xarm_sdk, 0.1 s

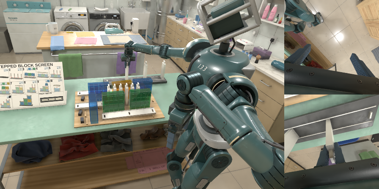R 459 -715 160, 8 -30 -95, 97 25 0, 15. L 238 303 373, 0 -1 -100, 57 82 -1, 110. Base. Camera 405 817 855, -5 -85 -53, -100 1 7
right.set_servo_cartesian([459.5, -714.8, 160.5, 180.0, 18.0, 104.7])
right.set_gripper_position(118)
left.set_servo_cartesian([238.1, 302.7, 373.3, -179.7, 0.2, 145.5])
left.set_gripper_position(850)
base.move(0.0, 0.0, 0.0)

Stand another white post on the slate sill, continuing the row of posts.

right.set_servo_cartesian([459.3, -714.9, 158.8, 179.9, 18.0, 104.7])
right.set_gripper_position(226)
left.set_servo_cartesian([238.3, 302.4, 373.4, -179.7, 0.2, 145.5])
base.move(0.0, 0.1, 0.0)
